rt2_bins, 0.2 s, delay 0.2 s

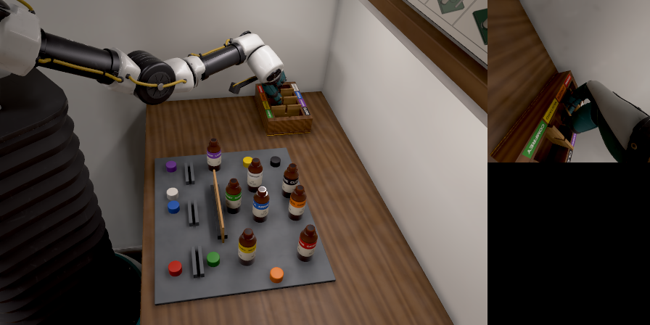R 707 -249 63, 41 -24 -88, 53 85 1, 6, tips 15 34 123, 24 56 125, 7 55 125, -10 43 56, -22 42 51. Base. Camera -123 -888 735, 54 50 -67, 70 -71 3

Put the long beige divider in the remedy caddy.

0 128 128 144 133 135 110 158 128 130 128 128 127 128 128 127 128 128 128 129 128 128 129 128 128 128
